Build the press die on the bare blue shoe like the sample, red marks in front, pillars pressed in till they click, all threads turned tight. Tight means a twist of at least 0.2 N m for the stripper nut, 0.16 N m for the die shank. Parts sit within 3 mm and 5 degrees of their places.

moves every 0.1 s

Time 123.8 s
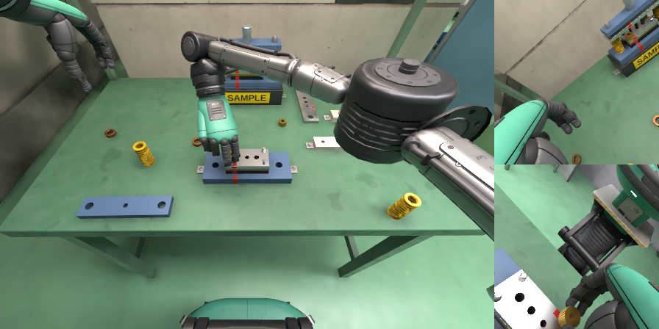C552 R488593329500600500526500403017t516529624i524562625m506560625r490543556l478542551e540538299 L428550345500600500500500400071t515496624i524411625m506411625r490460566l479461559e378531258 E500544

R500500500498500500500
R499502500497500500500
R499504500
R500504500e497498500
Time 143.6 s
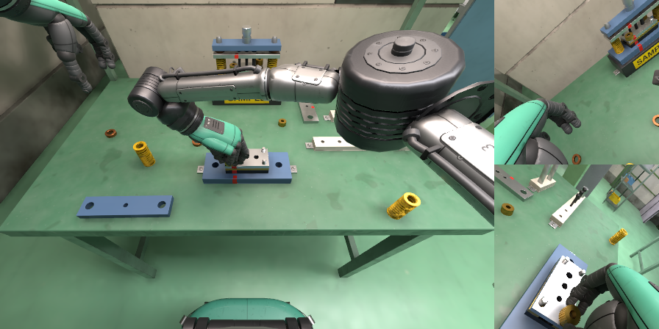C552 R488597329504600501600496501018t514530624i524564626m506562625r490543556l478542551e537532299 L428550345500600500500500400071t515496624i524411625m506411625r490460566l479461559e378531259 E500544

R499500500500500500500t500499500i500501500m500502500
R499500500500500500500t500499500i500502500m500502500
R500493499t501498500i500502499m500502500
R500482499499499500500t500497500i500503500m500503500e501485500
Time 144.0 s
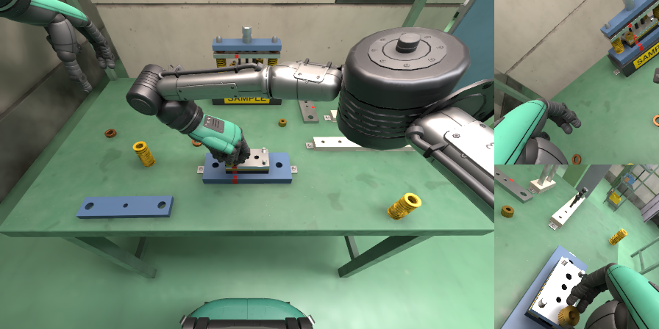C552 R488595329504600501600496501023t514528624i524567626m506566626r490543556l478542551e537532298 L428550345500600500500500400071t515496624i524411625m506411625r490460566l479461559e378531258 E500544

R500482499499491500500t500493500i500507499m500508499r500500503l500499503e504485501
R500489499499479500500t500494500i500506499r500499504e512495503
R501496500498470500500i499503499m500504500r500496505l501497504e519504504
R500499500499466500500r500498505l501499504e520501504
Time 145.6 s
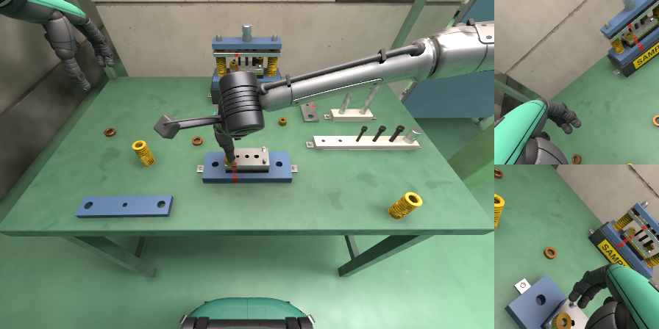C552 R488590329503600501465500594036t514522624i523573625m506572625r490540566l479539559e577517296 L428549345500600500500500400071t515496624i524411625m506411625r490460566l479461559e378531258 E500544

R500500500499464500500
R500501500499464500500e522502492
R501500501499465500500
R501500501499465500500
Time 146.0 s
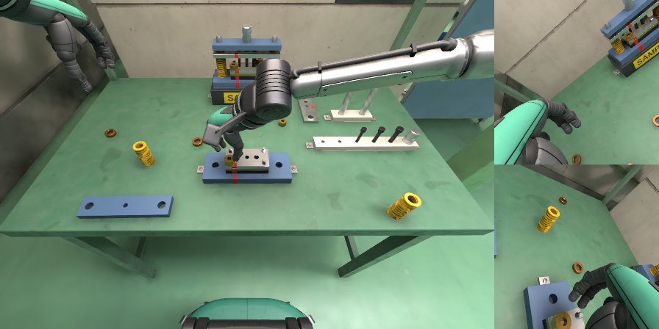C552 R488591329503600501427501568036t514522624i523573625m506572625r490540566l479539559e585518293 L428550345500600500500500400071t515496624i524411625m506411625r490460566l479461559e378531258 E500544

R501500501499465501500
R500500500499465501500
R500500500499464500500
R501500500500464500500
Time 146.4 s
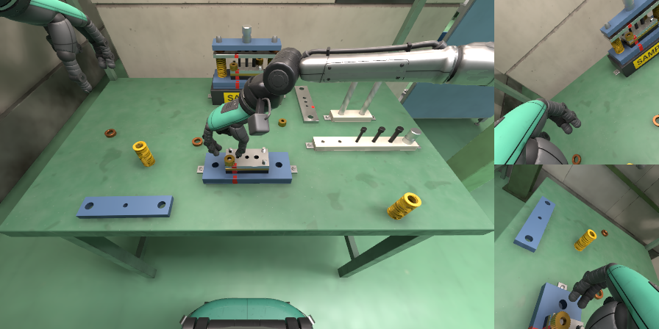C552 R488591329502600500401502516036t514522624i523573625m506572625r490540566l479539559e587525293 L428550345500600500500500400071t515496624i524411625m506411625r490460566l479461559e378531258 E500544

R501500500500464500500
R500501500500464500500
R500500499499464500500e478514509
R500500499499464500500
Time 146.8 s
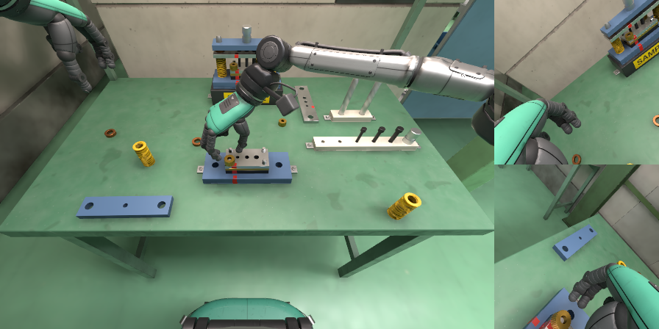C552 R488590329501600500407501464036t514522624i523573625m506572625r490540566l479539559e581534296 L428550345500600500500500400071t515496624i524411625m506411625r490460566l479461559e378531258 E500544

R500500500500464500500
R500501500500464500500
R500500500500464500500e464502508
R500500500500464499500
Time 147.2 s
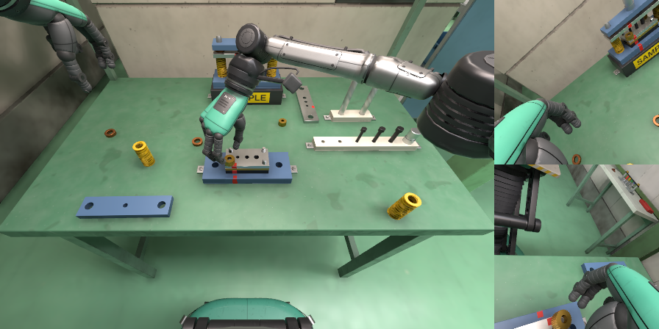C552 R488591329500600500438500421036t514522624i523573625m506572625r490540566l479539559e567537299 L428550345499600500500500400071t515496624i524411625m506411625r490460566l479461559e378530258 E500544

R500499500500464499500
R500500499500465500500
R500500499500465500500e463496500
R500500500501464499500
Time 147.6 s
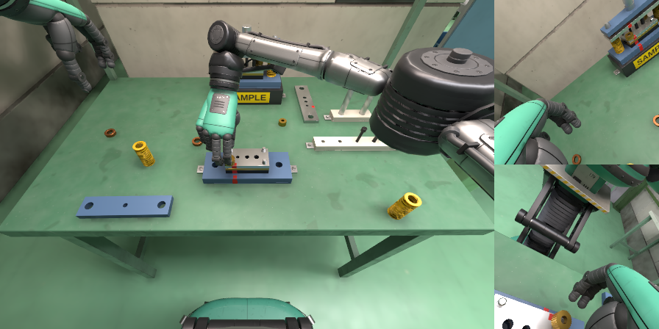C552 R488591329500600500486500401036t514522624i523573625m506572625r490540566l479539559e552536300 L428550345499600500500500400071t515496624i524411625m506411625r490460566l479461559e378530258 E500544

R500499500501464499500
R500500500500465500500
R500500500500466500500e474494495
R500500500501468500500e480488496
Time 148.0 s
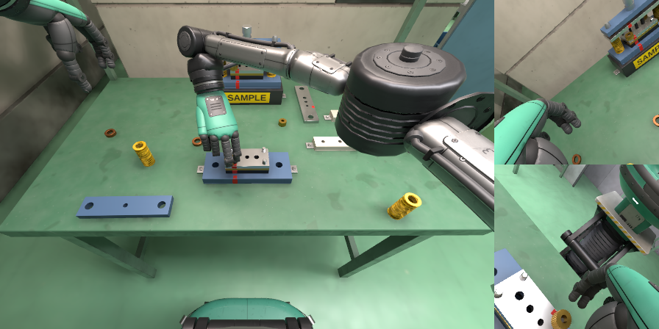C552 R488591329499600500537500407036t514522624i523573625m506572625r490540566l479539559e539535299 L428550345500600500500500400071t515496624i524411625m506411625r490460566l479461559e378531258 E500544

R500499500501474500500
R500500500500481500500e491491497
R500500500500489500500
hold
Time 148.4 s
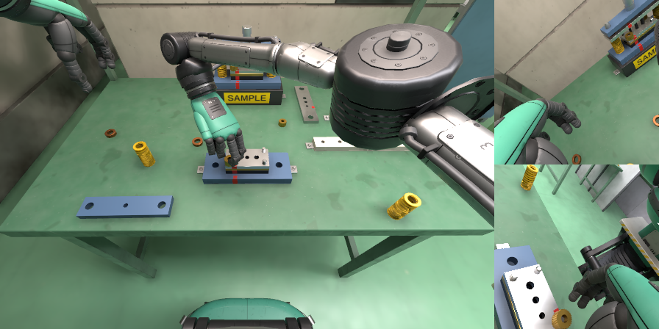C552 R488591329499600500558500419036t514522624i523573625m506572625r490540566l479539559e535531298 L428550345500600500500500400071t515496624i524411625m506411625r490460566l479461559e378531258 E500544

hold
R500500500t501499501
R500504500t501501500m500499500
R501509500501501499500t501508499i500497500m500496499r500500499l500500499
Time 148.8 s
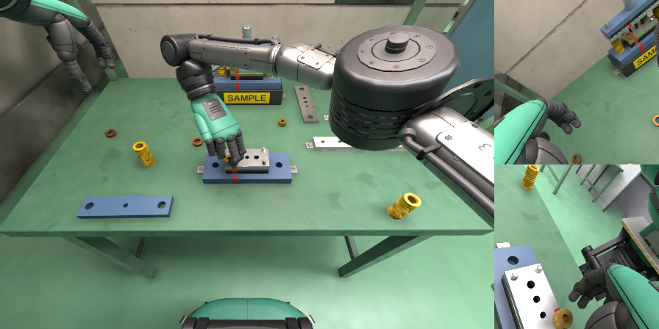C552 R488592329500600500558500418035t515522624i523573625m506572625r490540566l479539559e534531298 L428550345500600500500500400071t515496624i524411625m506411625r490460566l479461559e378531258 E500544

R501513500t500501500i500500501m500499500r499500500l500500501e500511500
R501514500t500508499i500496500m500496499r500500499l500500499e500514500
R501509500t500498501i500499500m500501501r500500501l500500501
hold
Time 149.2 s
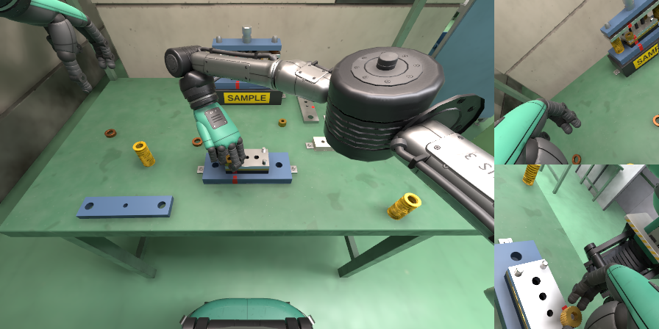C552 R489597330500600501557500418028t515526624i523570625m506570625r490540566l479539559e534536298 L428550345500600500500500400071t515496624i524411625m506411625r490460566l479461559e378531258 E500544

hold
R500500499500501500500t500502500i500497500m500497500
R500500499500502500500t500505500i500495500m500494500
R500500500500505500500t500505500i500495500
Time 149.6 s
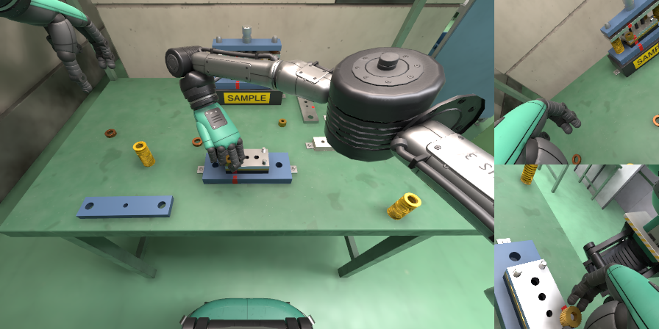C552 R489597329500600501556500417026t515527624i523568625m506568626r490540567l479539560e535536298 L428550345500600500500500400071t515496624i524411625m506411625r490460566l479461559e378531258 E500544

R500499500500511500500t500505500i500495500m500494500
R501500500500529500500t500499500i500495500m500494500
R501500500500548500500t500501500i500499500m500498499
R502500500500557500500t501510497i499497498m500496497r500500498l500500498e545505508
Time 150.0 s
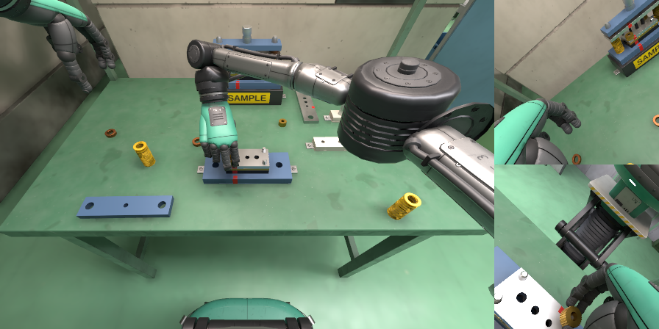C552 R489597329501600501519501402021t515527625i524564626m506564626r490540567l479539560e541538299 L428550345500600500500500400071t515496624i524411625m506411625r490460566l479461559e378531258 E500544

R502500500500559501500t502519494i499494497m500493496r500500497
R501500500500560501500t503523492i499491497m500490495r500500497l501500497e564502501
R501499500500560501500t502520493m500489495r500500497l501501497
R501499500500560501500i498491498r500500497e563496490
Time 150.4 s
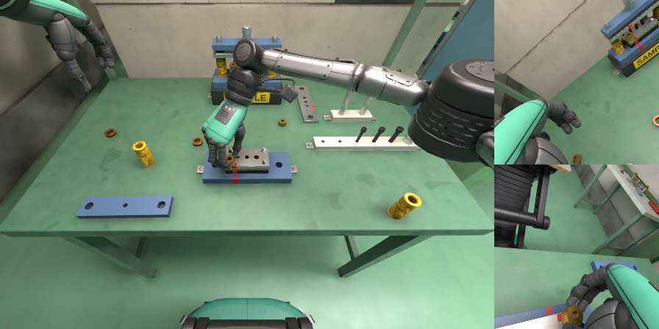C552 R489597329502600500429501430018t515531624i524563625m506565625r490540563l479540556e566539300 L428550345500600500500500400071t515496624i524411625m506411625r490460566l479461559e378531258 E500544

R500498500500559501500m499488496r500500497l501500498
R500498500500555501500t502519494r500500497l500500498e546485486
R499498500501550501500e533473488
R499498500501544501500i499490497r500501497l500500498e519464491
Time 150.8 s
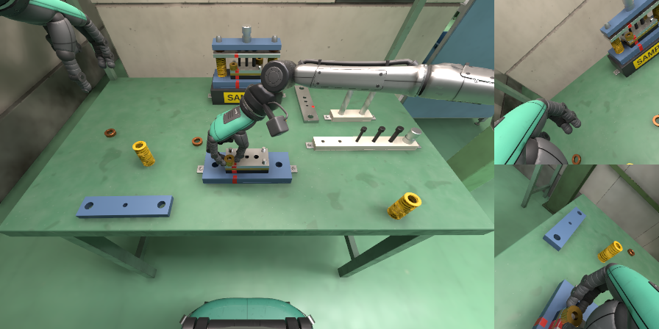C552 R489597329502600499400501492018t516531624i523563625m506564625r490540560l479540554e584532295 L428550345500600500500500400071t515496624i524411625m506411625r490460566l479461559e378531258 E500544

R499498500501538502500
R499498500500533501500r500501498l500501498
R499498500500532501500
R499498499500534500500t502520493m500490496r499501499e497493500
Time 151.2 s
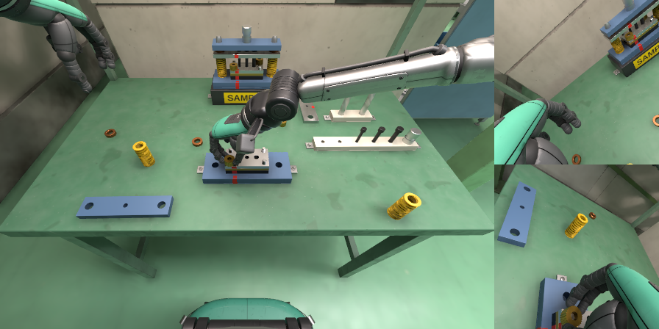C552 R489597328500600499412500548018t515530624i524563625m505563625r490541557l478541552e586519293 L428550345500600500500500400071t515496624i524411625m506411625r490460566l479461559e378531258 E500544

R499498499499536500500e503520502
R499498501500537500500i498492497r500501499l500501499e502532504
R499498501500543500500
R499498500500552500500
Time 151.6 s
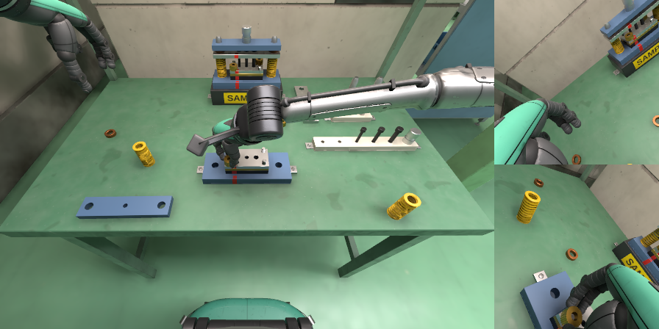C552 R488597328499600498454501589018t515530624i524563625m505563625r490542556l478542551e584528294 L428550345499600500500500400071t515496624i524411625m506411625r490460566l479461559e378531258 E500544

R498498501500558500500e459507515
R498498501500560500500
R499498500500560499500e447506511
R499499500500560499500e446506507
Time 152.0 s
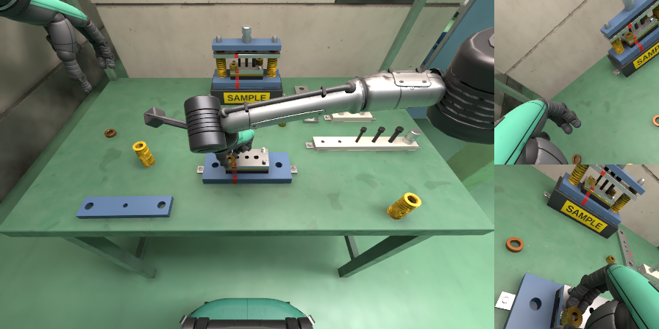C552 R488597329498600500528501596018t514530624i524562625m505563626r490542556l478542551e566531300 L428550345499600500500500400071t515496624i524411625m506411625r490460566l479461559e378531258 E500544

R499499500499560499500e449507503
R499499500499560499500e451501500
R500499500499560499500t506520493r499501499
R500499499499559499500e463509495
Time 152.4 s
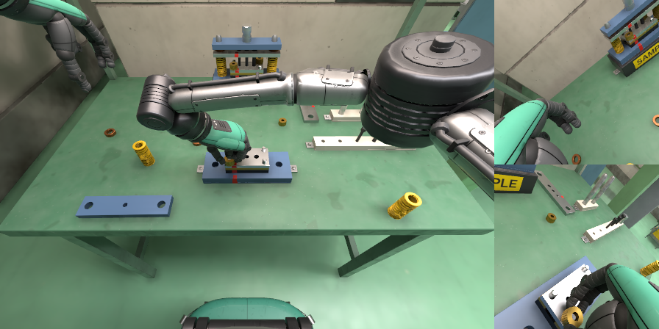C552 R488597329499600502596500530017t514531624i524562625m505564626r490543556l478542551e546533300 L428549345499600500500500400071t515496624i524411625m506411625r490460566l479461559e378530258 E500544

R500499499498544500500e474502495
R499499499499521500500
R500499499499506500500
R500499499
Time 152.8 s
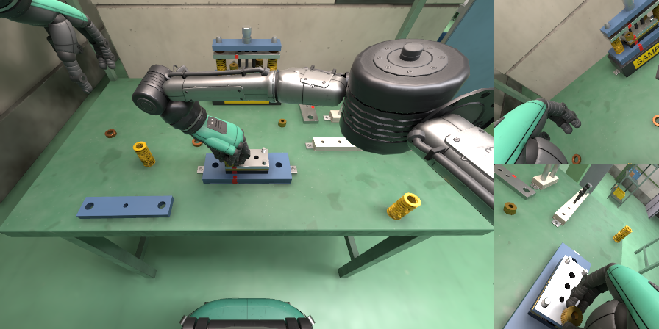C552 R488597330500600502600500501017t516531624i524563625m505564626r490543556l478542551e539534299 L428550345500600500500500400071t515496624i524411625m506411625r490460566l479461559e378531258 E500544

Rt503518494m500489495
R500499499499496500500t501509498i499496499m500495498
R500499499499491500500t499500500i499500500m500500501
R500499499500476500500t500499500i500501500m500501500e514500503
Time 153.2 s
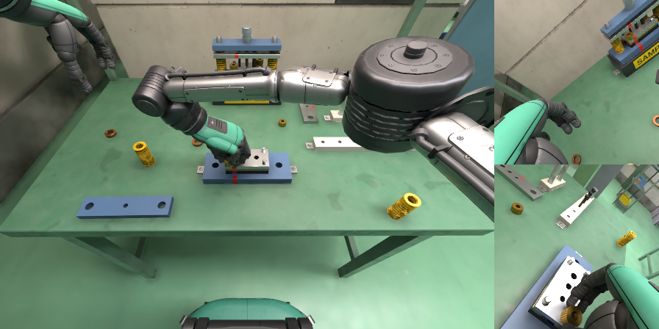C552 R488597329500600501600500507019t516530624i524564625m505565626r490543556l478542551e540534299 L428550345500600500500500400071t515496624i524411625m506411625r490460566l479461559e378531258 E500544

R499499499500457501500t500499500i500501500m500502500e525490504
R499499499500445501500t500498499i500502499m500502499e531479504
R501498499501442500500t500497500i500503500m500503500
R501500499500442499500t500497500m500503499
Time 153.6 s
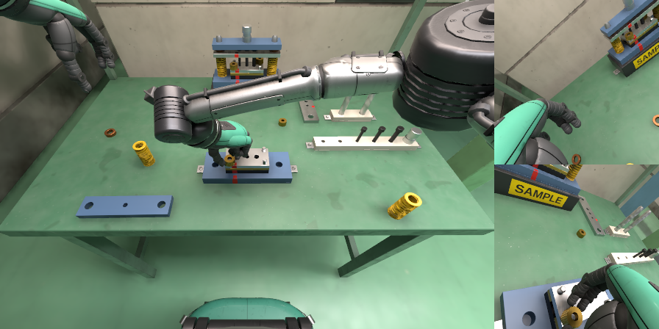C552 R488597329499600500561500579025t516527624i524567625m505568626r490543555l478542551e553527301 L428550345500600500500500400071t515496624i524411625m506411625r490460566l479461559e378531258 E500544

R501499500500442500500t500497500r500498502l500499502
R501500499500441500500i500501500m501501499r501497503l501498503
R501500499500441500500t499498500i500501500r500498506l501498505e550491489
R501500500500443500500m501499500l500499503
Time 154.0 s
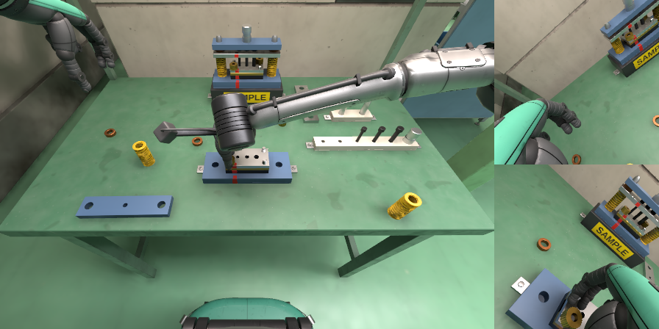C552 R488597329500600499479501598030t515525624i524569625m506570625r490540560l478540555e573523298 L428550345500600500500500400071t515496624i524411625m506411625r490460566l479461559e378531258 E500544

R501499500500444500500r500500503l500500502e539495486
R501500500500449501500r500500502l500500502
R501499501500457501500r500500502
R501500501499464501500r500500502
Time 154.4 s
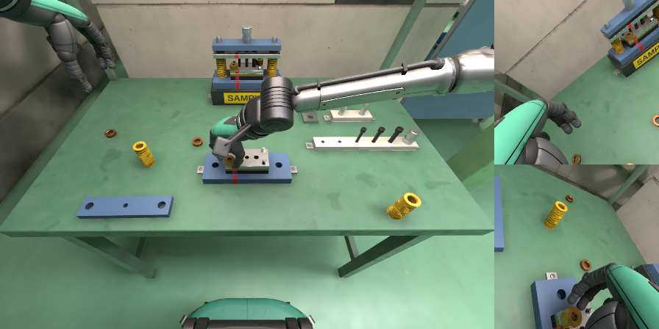C552 R489597328501600499420501560030t515524624i524569625m506569625r490540563l478540557e586521293 L428550345500600500500500400071t515496624i524411625m506411625r490460566l479461559e378531258 E500544

R500500502500466501500r500500502l501500502
R500500502500467501500r500500502
R500500501500467500500r500500502e502532502
R501501500500466499500l500500501e498544503
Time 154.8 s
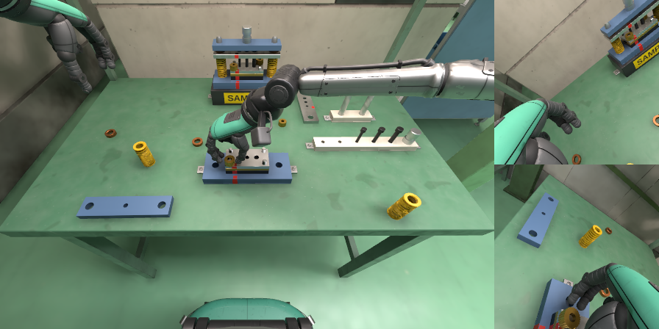C552 R488597329500600499401500516030t515524624i524569625m506569625r490540566l479539559e587528293 L428550345500600500500500400071t515496624i524411625m506411625r490460566l479461559e378531258 E500544

R502502500500460499500e488545505
R502501500500452500500
R500500500500445500500
R499500500500442500500
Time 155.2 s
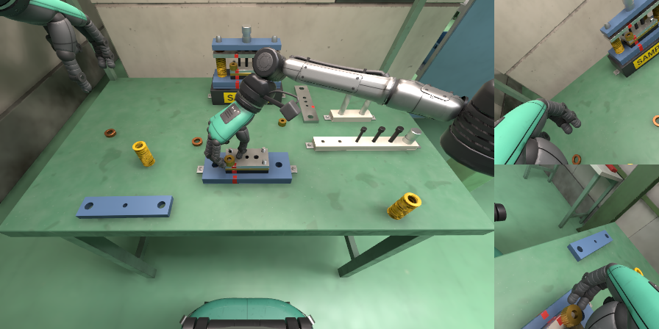C552 R489597329500600500416500446030t515524624i524569625m506569625r490540566l478539559e578542296 L428550345499600500500500400071t515496624i524411625m506411625r490460566l479461559e378531258 E500544

R498500499500441500500e441500513
R499500499500441500500e437490509
R499499500501441499500
R500499500501441499500
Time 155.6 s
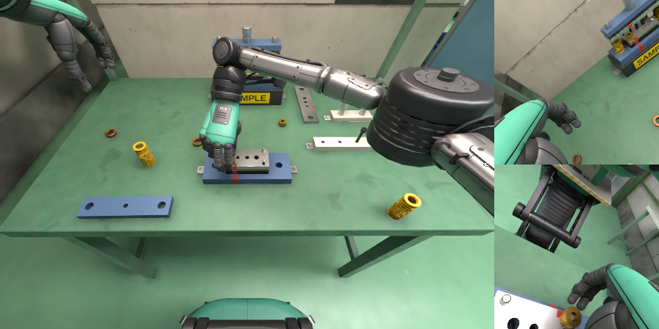C552 R488597329499600499486499401030t515524624i524569625m506569625r490540566l478539559e553541300 L428550345499600500500500400071t515496624i524411625m506411625r490460566l479461559e378531258 E500544

R500500500501441499500e446490494
R500499501502441499500
R500498501502454498500e474486494
R500499501502476498500
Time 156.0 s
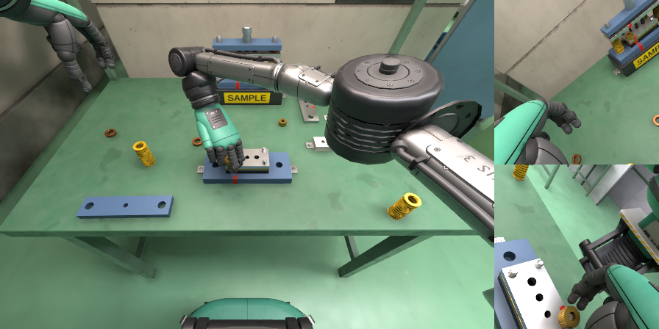C552 R488597329500600499556500417030t515524624i524569625m506569625r490540566l478539559e536537298 L428550345500600500500500400071t515496624i524411625m506411625r490460566l479461559e378531258 E500544

hold
R501500501
hold
Rt500504500i500496500m500495500
R500499500500502500500
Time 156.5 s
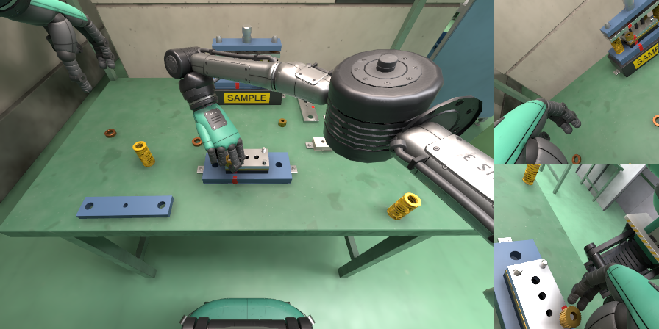C552 R488597329500600500558500418028t515525624i524568625m506568625r490540566l478539559e535536298 L428550345500600500500500400071t515496624i524411625m506411625r490460566l479461559e378531258 E500544

R500499500500504500500i500495500m500495500
R500500500500507500500t500503500i500495500m500495500
R500500500501520500500t500498500i500495500m500495500
R501500501501540500500t500502500i499499500m500499500
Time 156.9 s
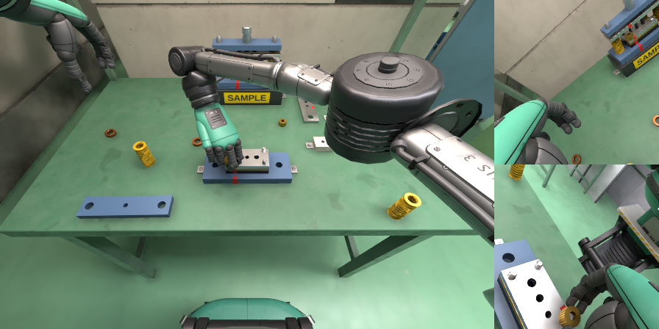C552 R488597329500600500550500413021t515528624i524564626m506563626r490540566l478539559e536537298 L428550345500600500500500400071t515496624i524411625m506411625r490460566l479461559e378531258 E500544

R501500501500553501500t501510497i498495498m500496497r500500498l501500498e537505508
R501501502500558501500t502518495i498492497m499492496r500500497
R501500502500560501500t502519494i498490496m499490495r500500497l501500497e559503504
R501499502500560501500i498489497m499489496r500500497
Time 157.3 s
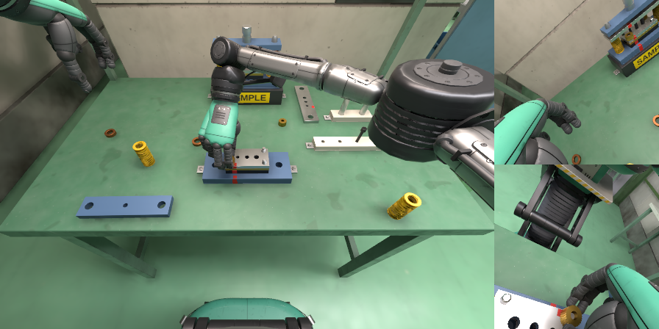C552 R488597329501600501475501403018t515530623i524563625m506563625r490540564l479539558e555539300 L428550345500600500500500400071t515496624i524411625m506411625r490460566l479461559e378531258 E500544

R501499502501560501500r500500497l500500498e564498493
R501499502501560501500i499488496r500500497l500500498
R501499503501557501500r500500497l500501498e550488487
R501499503501552502500e539478487
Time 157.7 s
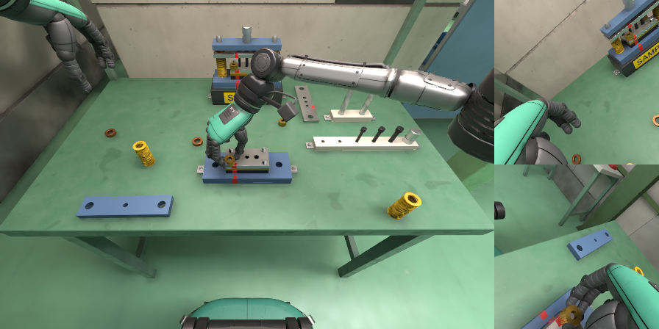C552 R488597329502600500406502466017t516530623i525563625m506562625r490540560l479540554e579537297 L428550345500600500500500400071t515496624i524411625m506411625r490460566l479461559e378531258 E500544

R501498502501548502500t500517495r500501497l500501498
R501498502501542501500e515465492
R500498502501537501500
R500498501501534501500t500518494m500492496r500501499l500501498e500475497
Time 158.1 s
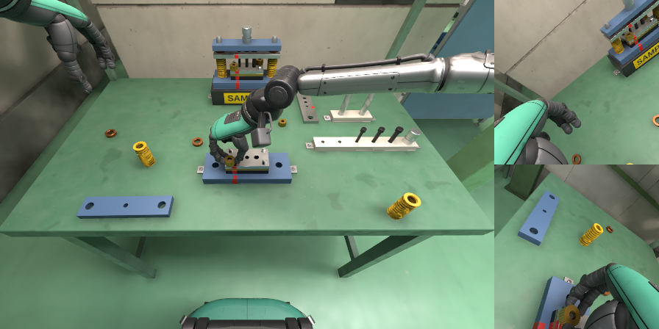C552 R489598330501600500404501528017t516530624i525563625m505561625r490541557l478541552e586524293 L428550345500600500500500400071t515496624i524411625m506411625r490460566l479461559e378531258 E500544

R501499501501535500500e501496499
R501499501501538500500e501509501
R501498502501541501500m501493497r499501499
R500498501501546501500
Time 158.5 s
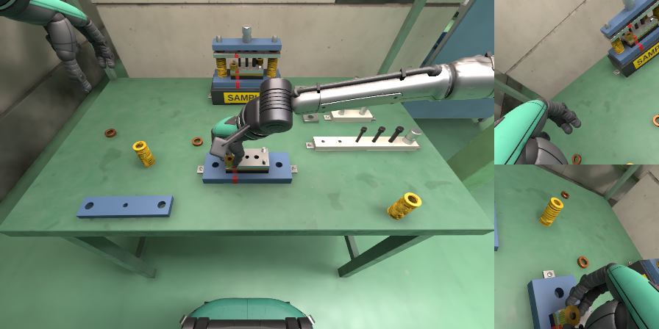C552 R489597329501600500433501574017t515530624i525563625m506561625r490542556l478542551e586525294 L428550345500600500500500400071t515496624i524411625m506411625r490460566l479461559e378531258 E500544

R500498501501553501500e470504512
R500499501500558501500
R499499501500560500500e451506514
R499499500500560499500
